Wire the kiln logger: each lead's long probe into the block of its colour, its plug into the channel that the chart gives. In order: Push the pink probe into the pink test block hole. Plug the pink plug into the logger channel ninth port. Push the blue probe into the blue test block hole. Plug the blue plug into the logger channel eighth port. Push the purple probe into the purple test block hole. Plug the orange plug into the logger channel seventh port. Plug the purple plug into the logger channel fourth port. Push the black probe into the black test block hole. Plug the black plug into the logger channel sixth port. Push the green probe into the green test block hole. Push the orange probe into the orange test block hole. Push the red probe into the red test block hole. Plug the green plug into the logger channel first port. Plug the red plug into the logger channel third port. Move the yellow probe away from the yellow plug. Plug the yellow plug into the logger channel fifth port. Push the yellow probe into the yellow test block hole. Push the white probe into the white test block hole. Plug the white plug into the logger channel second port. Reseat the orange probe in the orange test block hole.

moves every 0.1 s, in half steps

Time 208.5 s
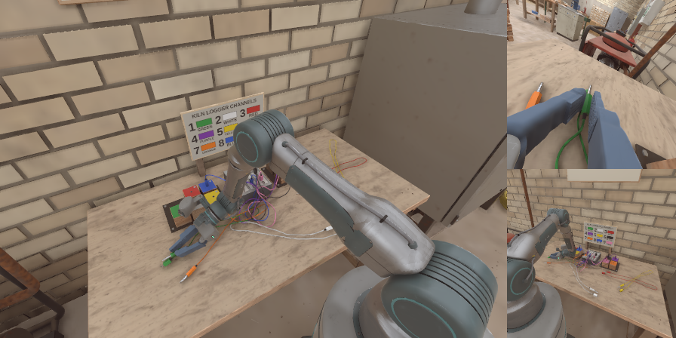C540 R423683364425537445438489577011e501573368

R504508497
hold
R502498500
hold
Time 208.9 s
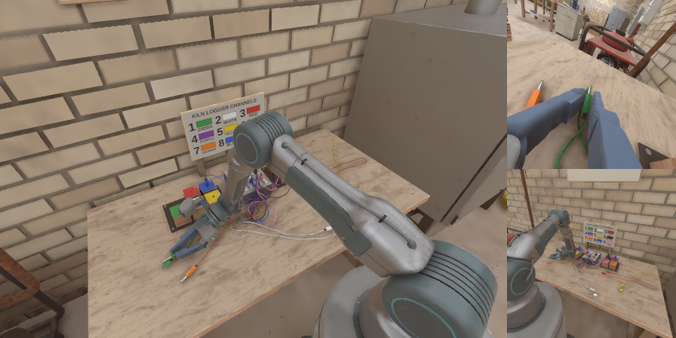C540 R423684364425537446438489578011e501574368

hold
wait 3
R500496498
hold
hold
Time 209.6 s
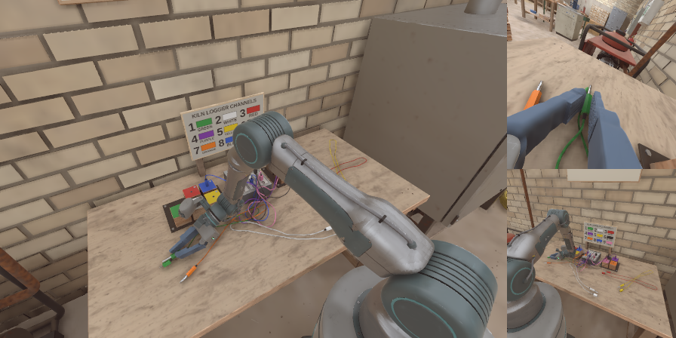C540 R423684364425537445438489578011e501574368

hold
R504506499
R504514499
R502516500
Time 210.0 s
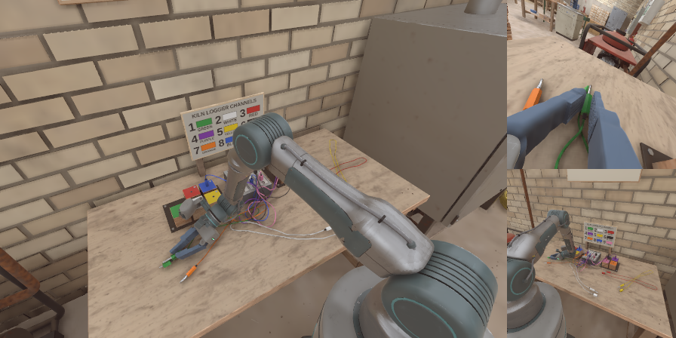C540 R423685364425537445438489578011e501575368

R502512500
R502506500
R504500499500500500511
hold
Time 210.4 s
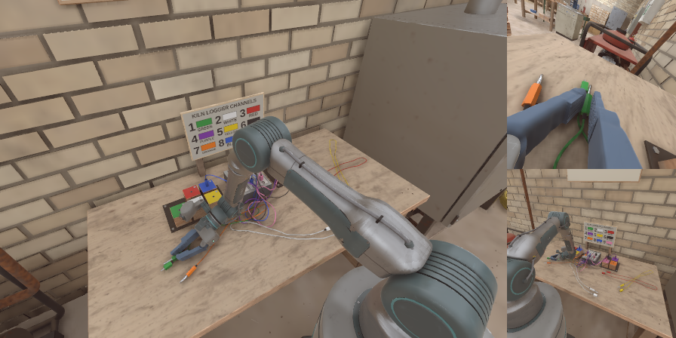C540 R423687364425537445438489578011e500577369

R502494500
hold
hold
R502490500
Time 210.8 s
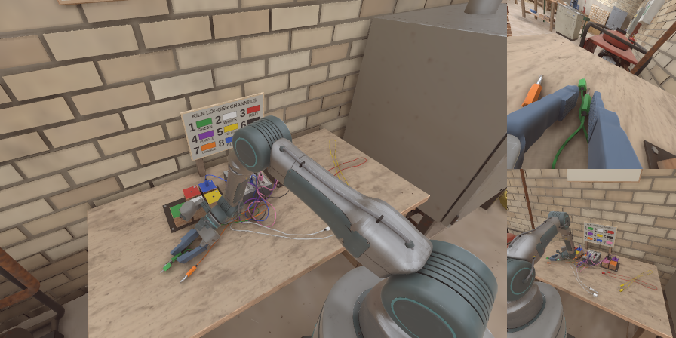C540 R423687364425537445438489578022e500577369

R502482500500500500510
R504470499
R504464497500500500509
R502462498
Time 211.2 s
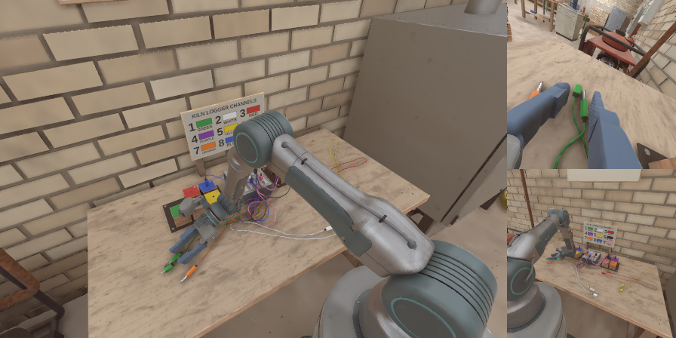C540 R423682364425538445438489578041e501573368

R502468500
R502476500
R502484500
R502490498
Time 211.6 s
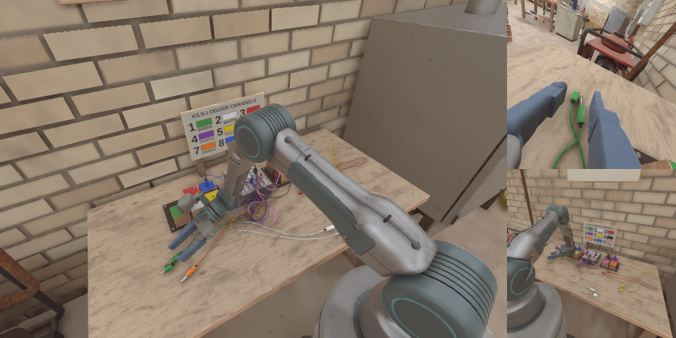C540 R423678364425538445438489578041e502569367

hold
hold
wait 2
R504498499502498500468
R504500497506498499500
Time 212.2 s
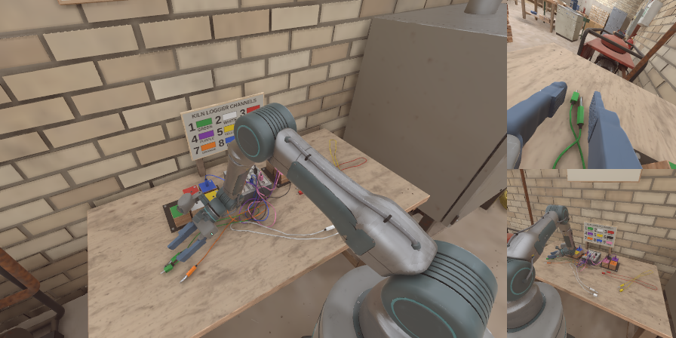C540 R423677364425538445438489577041e502569367

R503502495512496498500
R505504491517494495500
R504508489519494493500
R504512489519494493500
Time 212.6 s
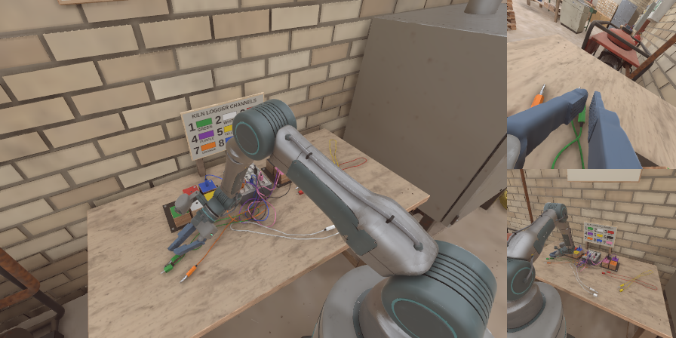C540 R424679363428546447435483574008e501565364

R503522493513496496500
R502526498
R502522500
R504512499
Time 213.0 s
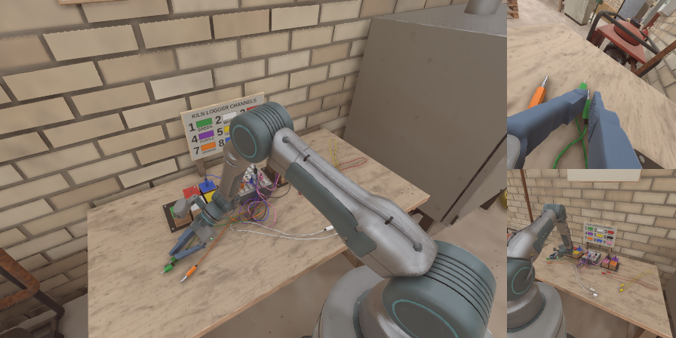C540 R424684362430550449433480571008e500567364

R504502499
R502502500
R496500503
R491500508
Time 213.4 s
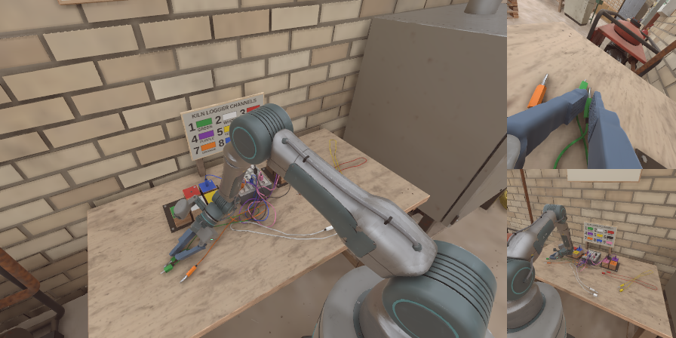C540 R423685363430550449433480571008e500568364

R488500510
R486500513
R484500513
R484498513500500500510
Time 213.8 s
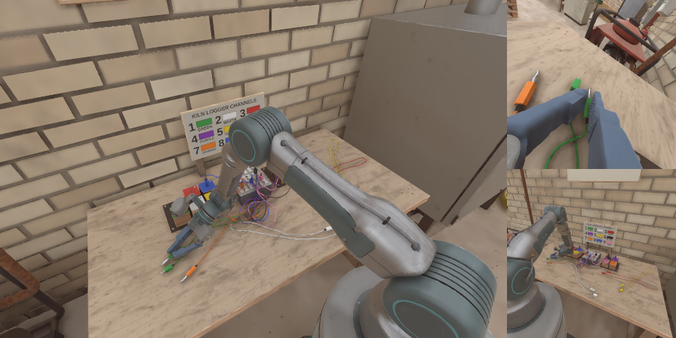C540 R420685365430550448433480571008e499570365

R489492508
R496486503500500500533
R502480500
R504478499
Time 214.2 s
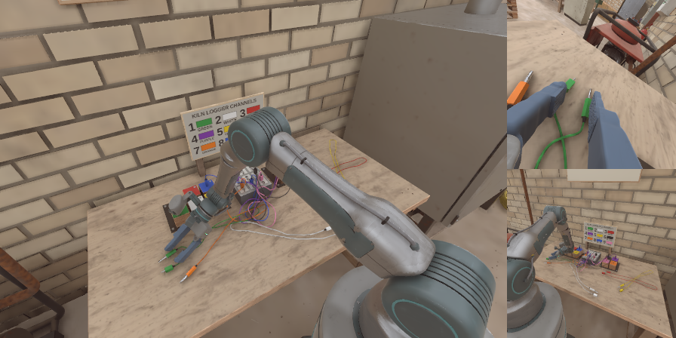C540 R419683366431550448433480571041e499569364

R504480499
R502484500
R502490500
hold
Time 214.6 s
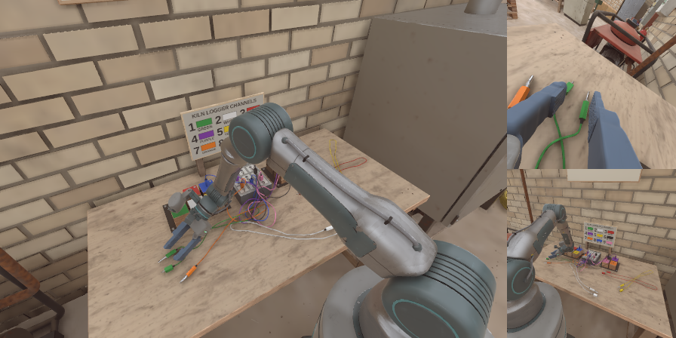C540 R419681366431550448433480571041e500567364

hold
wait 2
R500498502500504500480
R497500505498508502500
R491504508495514503500
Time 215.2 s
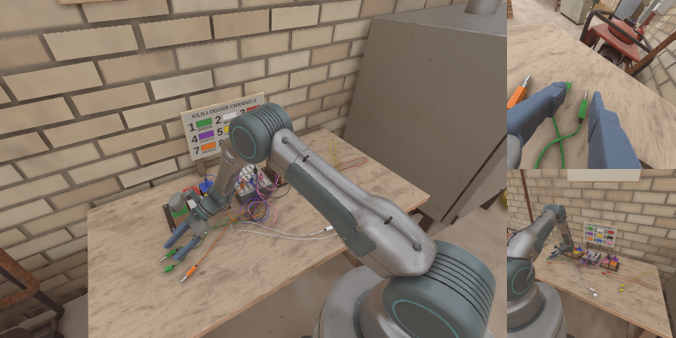C540 R418681367428549451436480574036e500567364

R490512508491516504500
R491522506493514504500
R497528503
R500520500
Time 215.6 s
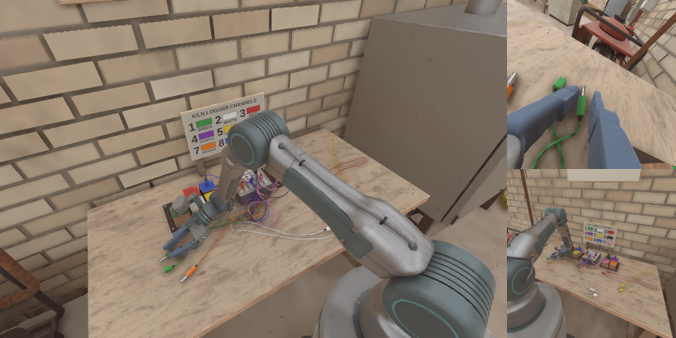C540 R416686369424546454442483579021e498572365

R502512499500500500494
R502506499
R504508499
hold
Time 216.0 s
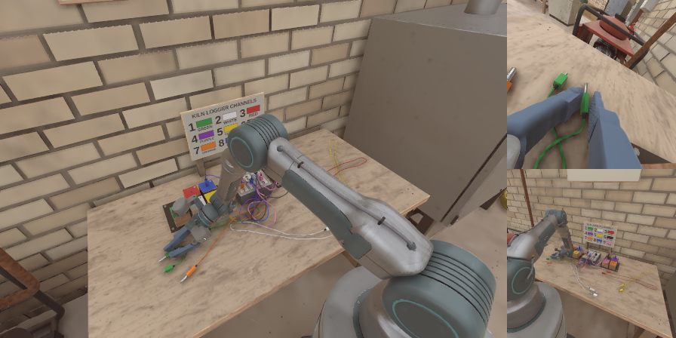C540 R416687368424546454442483579015e498574365

hold
R502502499502500499485
hold
hold
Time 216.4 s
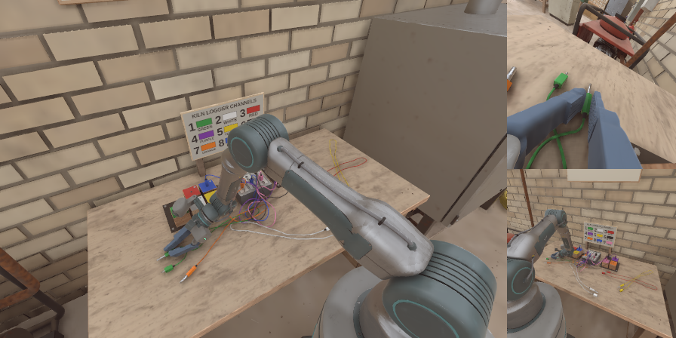C540 R416688368424546454442482579011e498574365

hold
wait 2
R502496499
R502490499
R502478501
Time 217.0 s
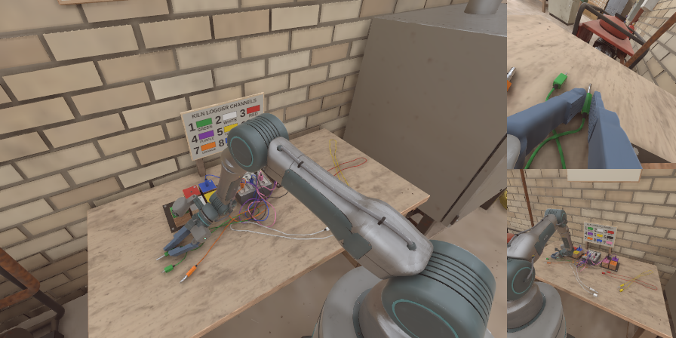C540 R416687369424546454442482579011e498574365

R503466503500498500500
R504458507499492498500
R505454511498484494500
R504454515499480490500
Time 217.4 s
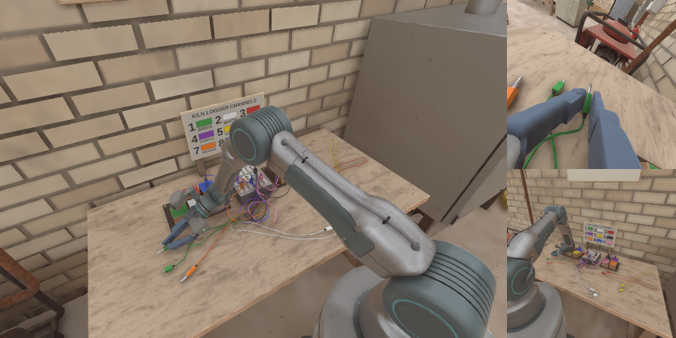C540 R416679370429548449436485575011e500569365

R505458517502478485500
R506462519506476481500
R506462521510476477500
R506464524514476472500
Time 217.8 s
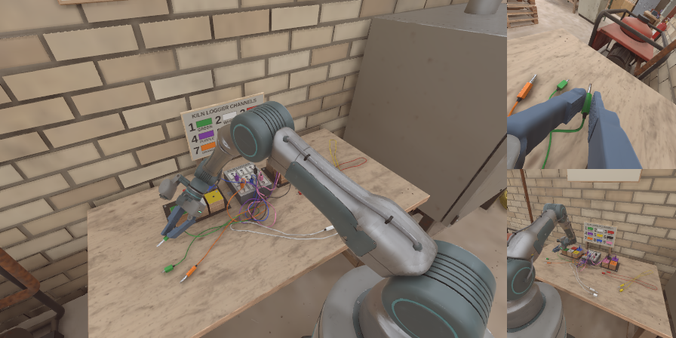C540 R417672375446560441422492563011e500566364

R508468525518478467500
R508472528522482465500
R508472530526486464500
R508474532531490462500
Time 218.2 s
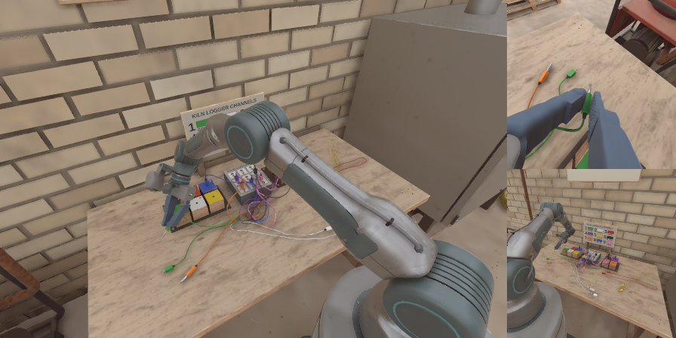C540 R418667380468577445415502553011e498565361

R509476532533492459500
R508476533538496460500
R507478534540500460500
R507478537545504463500
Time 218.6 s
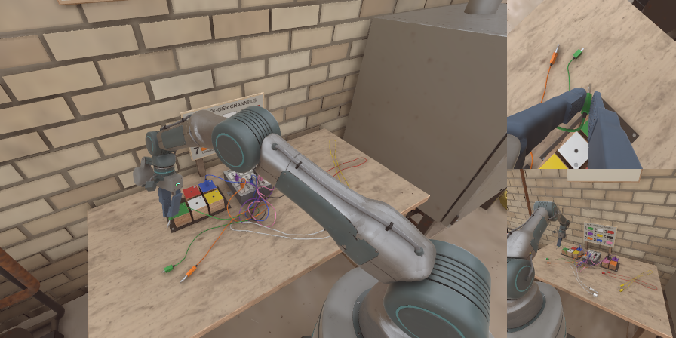C540 R419662389497595470417514553011e493565354

R507480537545508464500
R506480538549510465500
R507484538551512468500
R505488537553512473500
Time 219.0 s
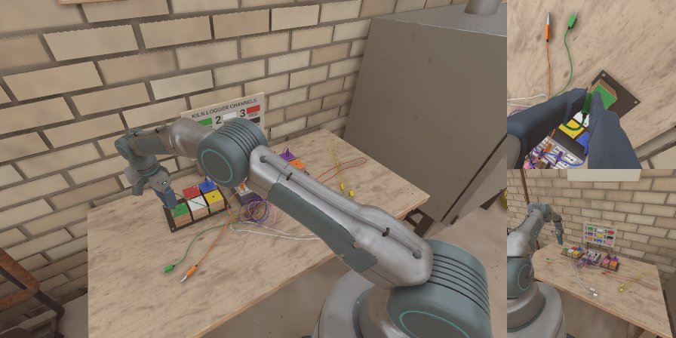C540 R420658397519598503425512565011e486567347

R504488536552514477500
R504492531547514480500
R502496526539512486500
R500502523528506492500
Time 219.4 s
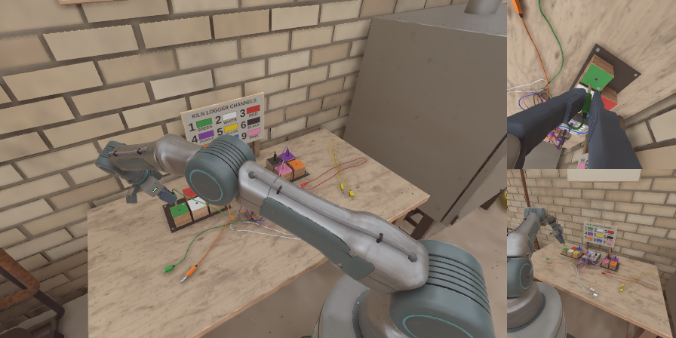C540 R419657404532590530432500573011e481573342

R500504520518504495500
R502506513
R503504506503500500500
hold
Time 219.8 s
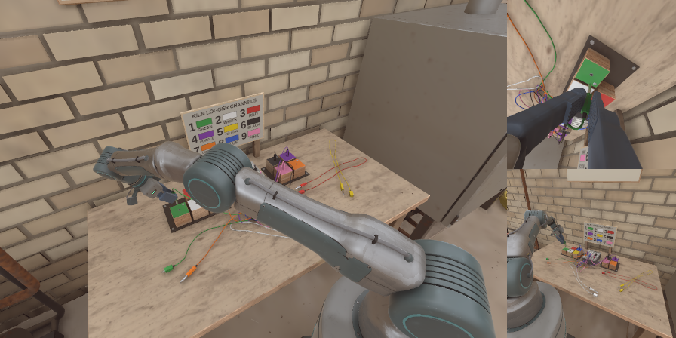C540 R419659406533588534433497574011e479578341

R504498498
hold
hold
R504498498
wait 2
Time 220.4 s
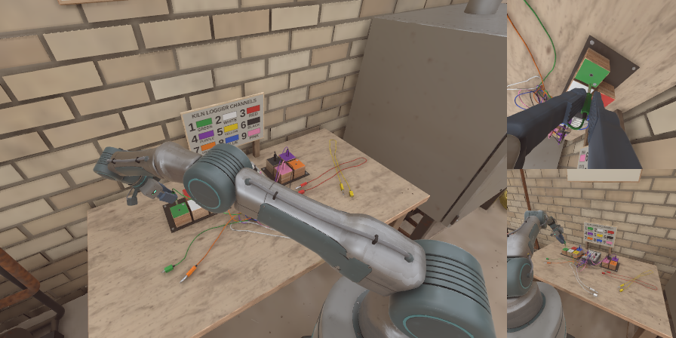C540 R418659406533588534433497574011e479578341

hold
hold
R507496498
hold
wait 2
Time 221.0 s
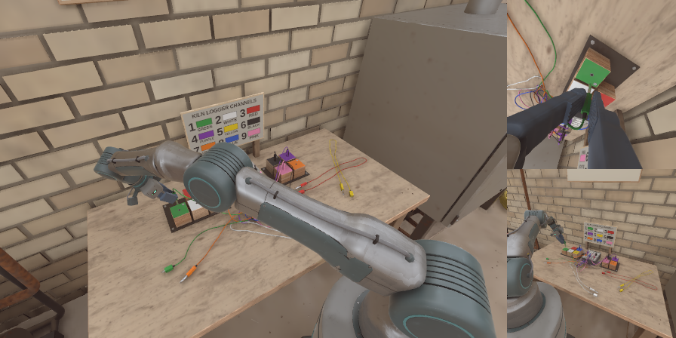C540 R419659406533588534433497574011e479577341

R506506497
R505516494499500501500
R505522494
R506520497
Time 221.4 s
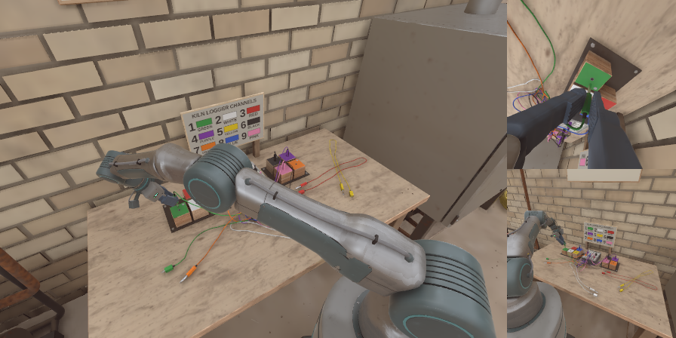C540 R419662406533588534433497574011e479578341

R504518498
R503514500
R503512500
R504514498
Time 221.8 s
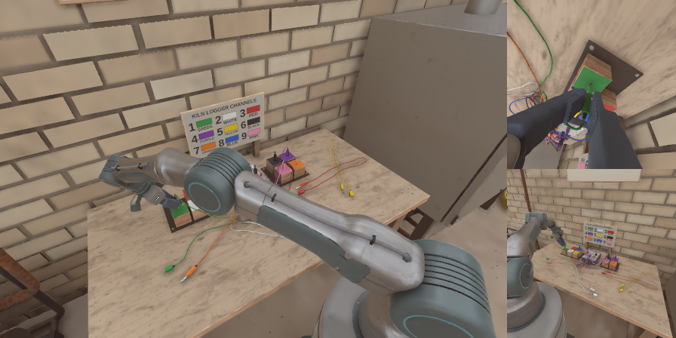C540 R419666406533588534433497574011e479580341

R504516498
R504514498500500500510
R504506498499502499506
R504500498
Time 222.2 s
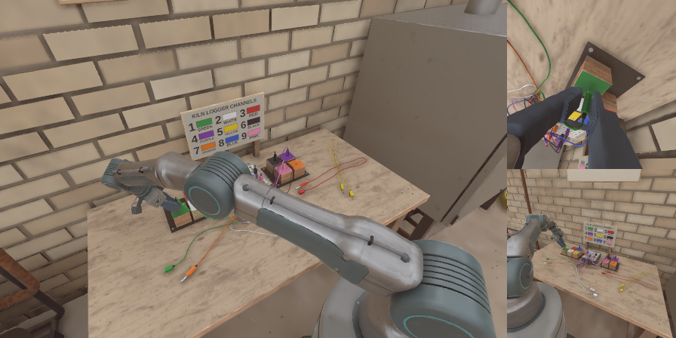C540 R419669406533588534433497574016e478583341

R506500500499500501500
R506496500499500504500
R506490500487500515500
R506486500474498528500
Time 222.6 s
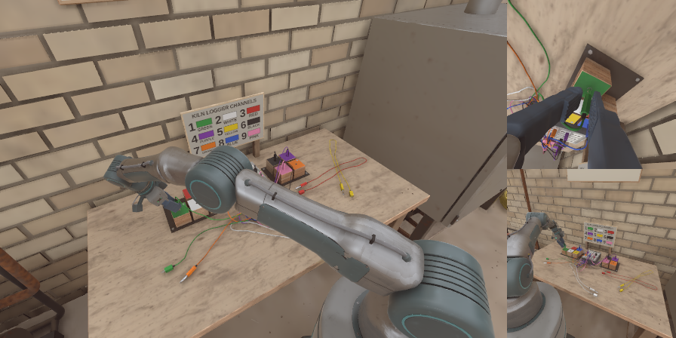C540 R419669406527592528433497574017e480580343

R509482502468498536500
R507482501466498537500
R506484500469500534500
R506486500473500529483
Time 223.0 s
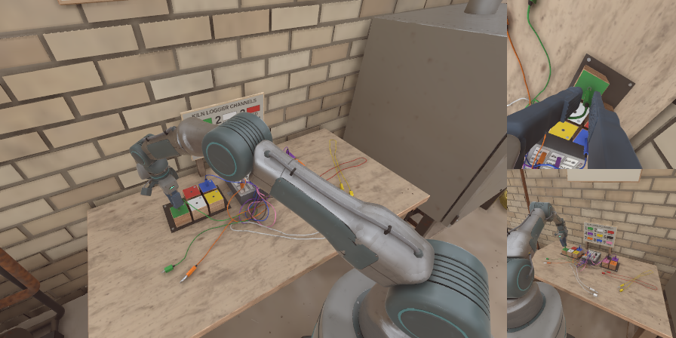C540 R420666406504600508433497574017e489566350

R503488500482500519500
R503494500
hold
hold
